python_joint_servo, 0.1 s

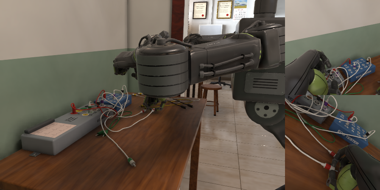R joints 90 42 -116 129 34 -71 108, 416 -114 8, 1 9 -100, 100 -4 0, 1, tips 17 35 106, 20 56 107, 7 45 63, -10 42 56, -22 41 51. L joints 78 55 -79 131 33 -51 95, 473 59 199, 26 -57 -78, -93 7 -37, 21, tips 17 -22 106, 17 -73 107, 6 -43 74, -10 -40 66, -22 -39 60. Torso joints 337. Base. Camera 133 888 333, 31 -92 -23, -95 -32 1
right.servo_j([1.577, 0.725, -2.026, 2.246, 0.585, -1.247, 1.883])
right.gripper.move(0.001)
right.move_thumb(0.017, 0.035, 0.106)
right.move_index(0.020, 0.056, 0.107)
right.move_middle(0.007, 0.045, 0.063)
right.move_ring(-0.010, 0.042, 0.056)
right.move_little(-0.022, 0.041, 0.051)
left.servo_j([1.367, 0.958, -1.377, 2.294, 0.568, -0.887, 1.654])
left.gripper.move(0.021)
left.move_thumb(0.017, -0.022, 0.106)
left.move_index(0.017, -0.073, 0.107)
left.move_middle(0.006, -0.043, 0.074)
left.move_ring(-0.010, -0.040, 0.066)
left.move_little(-0.022, -0.039, 0.060)
torso.move(0.337)
base.move(0.000, 0.000, 0.000)

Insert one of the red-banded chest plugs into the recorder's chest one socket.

right.servo_j([1.650, 0.762, -1.978, 2.236, 0.742, -1.153, 1.778])
right.gripper.move(0.000)
right.move_thumb(0.018, 0.042, 0.102)
right.move_index(0.020, 0.049, 0.104)
right.move_ring(-0.011, 0.043, 0.056)
right.move_little(-0.021, 0.041, 0.051)
left.servo_j([1.366, 0.958, -1.377, 2.294, 0.566, -0.887, 1.655])
left.move_middle(0.006, -0.043, 0.075)
left.move_ring(-0.010, -0.041, 0.066)
left.move_little(-0.021, -0.039, 0.060)
